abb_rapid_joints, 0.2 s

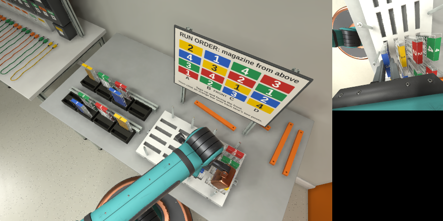R joints 16 -30 122 0 88 70, 343 -82 159, 0 0 -100, 100 7 0, 13. Base. Camera 154 -116 905, 37 31 -88, 59 -81 -3
MoveAbsJ [16.3,-29.8,122.0,0.0,87.8,69.8], vmax, fine, tool0;
g_MoveTo 13.4;
Set_base [0.0,0.0,0.0];

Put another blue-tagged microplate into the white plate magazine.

MoveAbsJ [16.3,-30.0,124.0,0.1,85.9,69.8], vmax, fine, tool0;
g_MoveTo 0.3;
